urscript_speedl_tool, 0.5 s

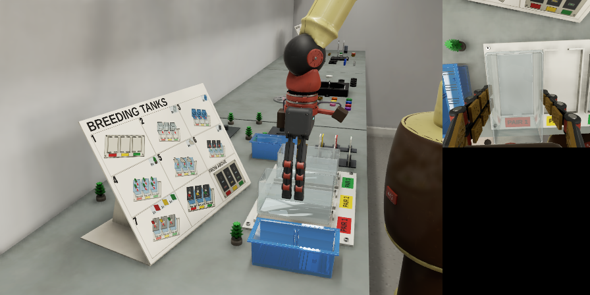R 164 386 825, 0 100 0, 31 0 95, 85. Base. Camera 479, 0 34 94, 100 1 0

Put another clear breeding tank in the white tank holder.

speedl(in_tool([0.000, 0.000, 0.024, 0.00, 0.00, 0.00]), a=5)
rq_move(105)
set_base([0.000, 0.000, 0.000])
